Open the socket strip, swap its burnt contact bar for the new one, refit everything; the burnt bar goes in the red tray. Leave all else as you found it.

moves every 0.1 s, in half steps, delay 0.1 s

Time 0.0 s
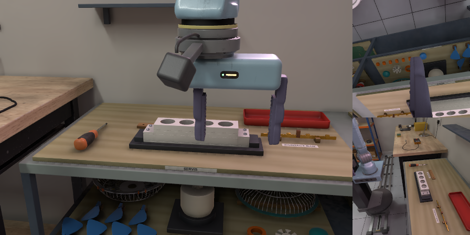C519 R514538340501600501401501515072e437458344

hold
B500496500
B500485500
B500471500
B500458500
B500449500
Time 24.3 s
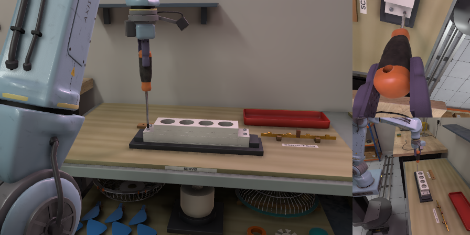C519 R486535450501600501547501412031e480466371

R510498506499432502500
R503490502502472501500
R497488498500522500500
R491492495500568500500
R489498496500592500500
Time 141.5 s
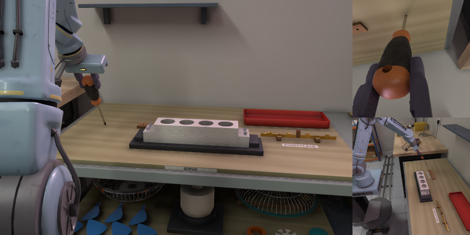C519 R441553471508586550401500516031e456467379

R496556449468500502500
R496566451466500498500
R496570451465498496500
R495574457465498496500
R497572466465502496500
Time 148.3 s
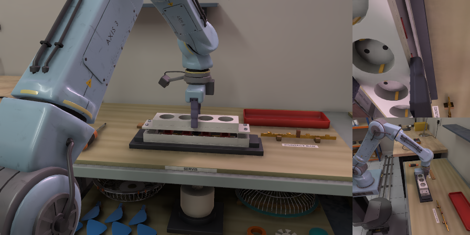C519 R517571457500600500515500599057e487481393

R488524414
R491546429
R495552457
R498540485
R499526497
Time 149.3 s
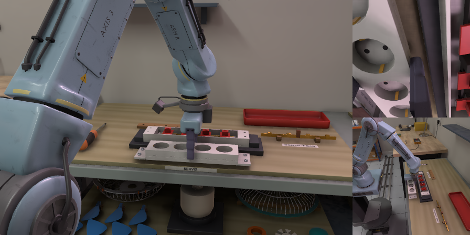C519 R514584438500600500515500599057e487477386

R500504500
hold
hold
hold
R500500500500500500510
R500500500500500500509
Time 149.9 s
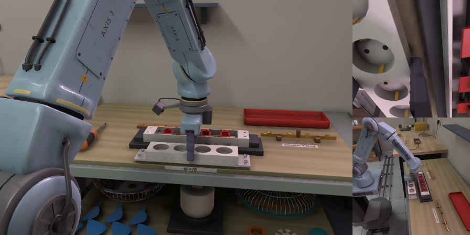C519 R514585438500600500515500599057e487477387

hold
hold
R501498503
R500496504
R500486504
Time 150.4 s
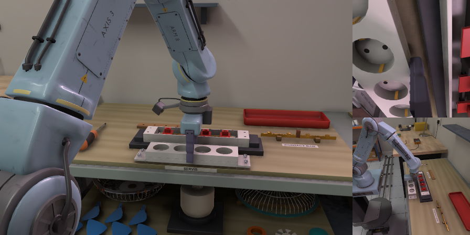C519 R514584438500600500515500599067e487477387

R500468504
R486458520
R462460545
R445472565500500500460
R439486571500500500460e479516532
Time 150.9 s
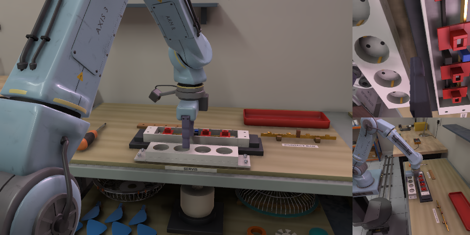C519 R509576445500600500515500599067e481476387

R449500563500500500460
R463504548500500500460
R477506526
R491502511
hold
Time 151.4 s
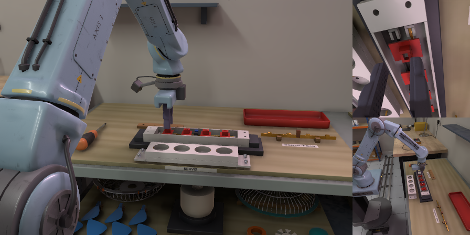C519 R498575458500600500515500599020e478480394

R500500500
hold
hold
R500510500
R500518500
R498520499500502500500
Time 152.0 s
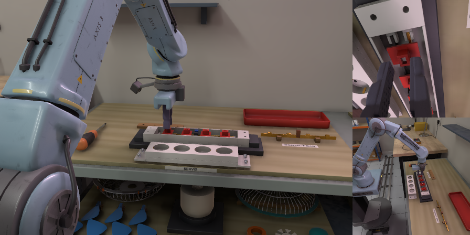C519 R498577458500600500515500599020e478480394

R499514497
R499510497
R501504498500500500480
hold
hold
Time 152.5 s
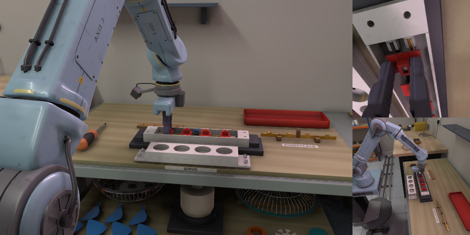C519 R498580458500600500516500599012e479481395

hold
hold
hold
R500496500
R500476500
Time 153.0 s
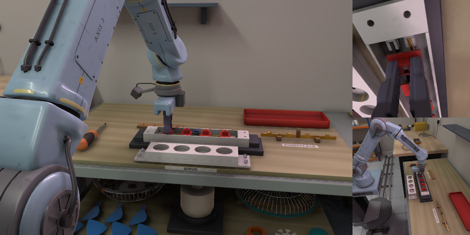C519 R498579458500600500516500599011e479481395

R503458507
R524468542
R543494577
R547534581500498500500
R538560562
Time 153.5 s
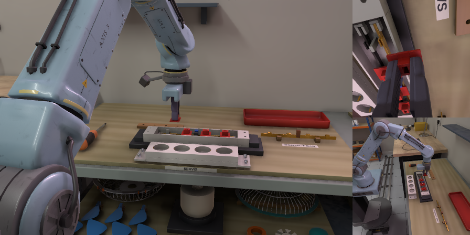C519 R505576470500600500515500599011e482488402

R522564534
R509554512
R501528503
R500514500
hold
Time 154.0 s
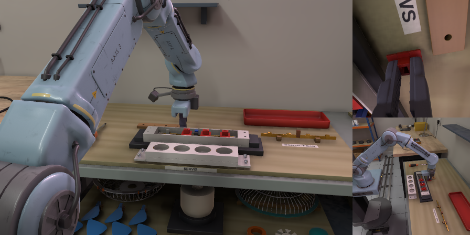C519 R508587475500600501515499599011e485497408

hold
hold
R500500500500500500510
R500500500500500500508
hold
hold
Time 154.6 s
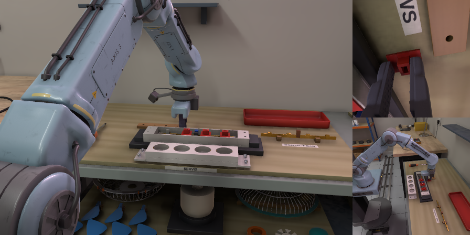C519 R508587475500600501515499599020e485497408

hold
R499498502
R501486503
R500470500
R501456487
R504444465
R508450444
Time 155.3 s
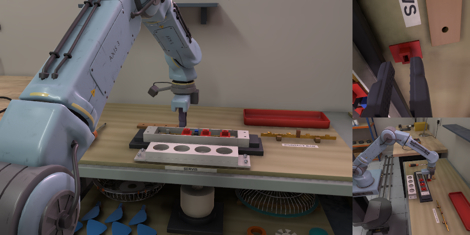C519 R508580473500600500515500599020e484491403

R508474428
R509496431
R508504447
R504504470
R501502487
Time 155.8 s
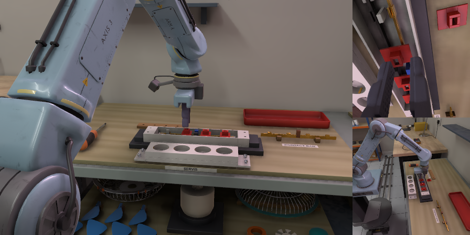C519 R510575457500600501515499599020e483481393

hold
hold
hold
R500508500
R500516500
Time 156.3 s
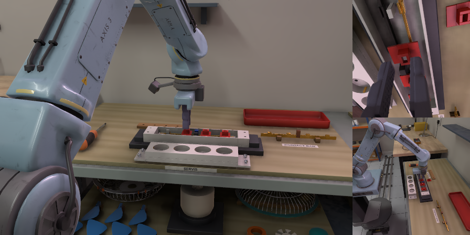C519 R510576456500600501515499599020e484481394

R500520500500502500500e511508504
R501516498e510506503
R501510498
R498504499500500500480
hold
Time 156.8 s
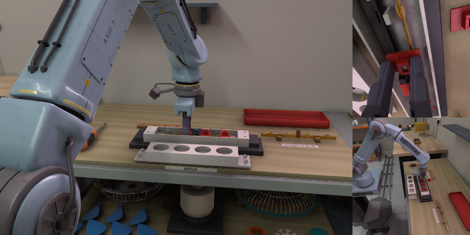C519 R510580456500600500516500599018e485482394

hold
hold
hold
hold
R500496500
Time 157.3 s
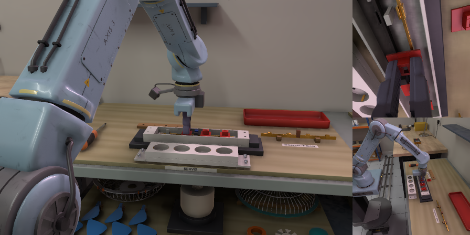C519 R510580456500600500516500599011e485482394

R500476500
R503458507
R521468543
R539496579500498500500
R542534583
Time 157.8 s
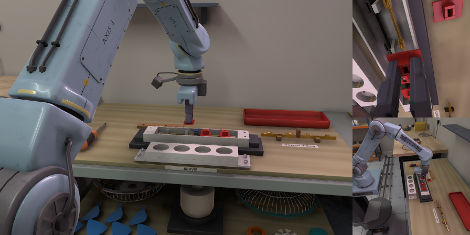C519 R515574465500600500516500599011e486486398

R533560562
R519564535
R506554513
R502530501
R500512500
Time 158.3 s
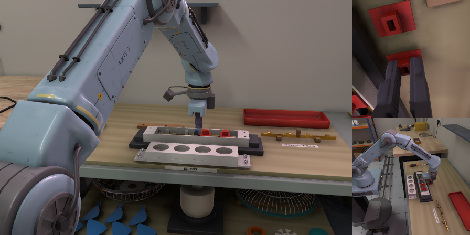C519 R519587474500600501515499599011e491498407

R500504500
hold
hold
hold
R500500500500500500510
R500500500500500500508
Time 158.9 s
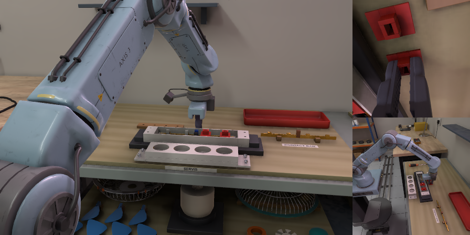C519 R519587474500600501515499599012e491499407

hold
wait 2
R500498500
R502494501
R502478501
R500462496
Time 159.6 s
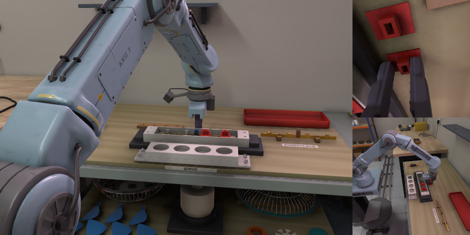C519 R519586474500600501515499599020e490498407

R503448476
R509444454
R515460432
R514486425
R511502439
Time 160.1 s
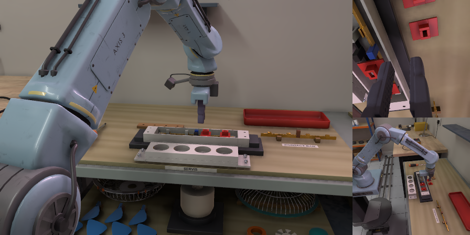C519 R522575462500600501515499599020e490486396

R507504457
R502504480
R501502494
hold
R500500500
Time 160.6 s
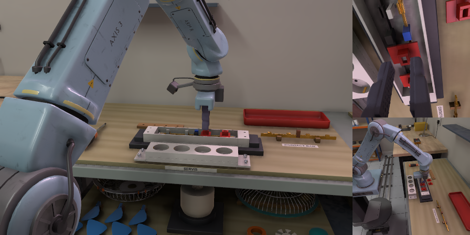C519 R523575455500600501515499599020e490483393

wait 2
R500508500e510504499
R500516500e511506502
R501520498
R498516499
R499510497
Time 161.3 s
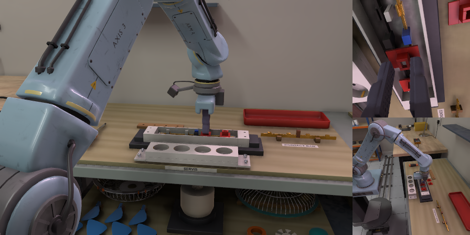C519 R523579454500600501515499599020e491484394

R501504498500500500480
hold
R500500500
hold
hold
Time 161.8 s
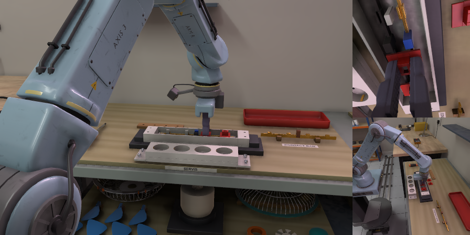C519 R523580454500600501515499599012e491484394

hold
R500496500
R500476500
R503458507
R518468543
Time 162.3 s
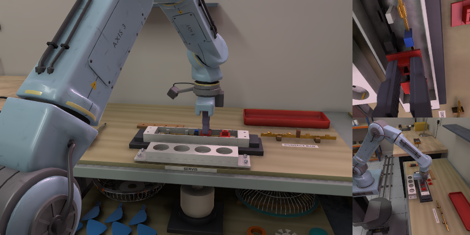C519 R523576454500600501515499599011e491483392

R534496580
R536534584
R528560563
R516564535
R506554513
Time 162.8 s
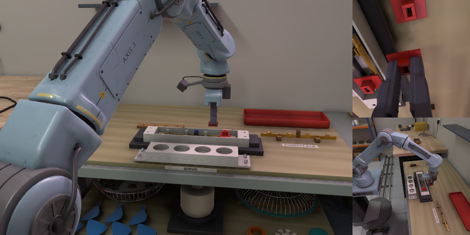C519 R530581471500600500515500599011e496499405

R502530501
R500514500
hold
hold
hold
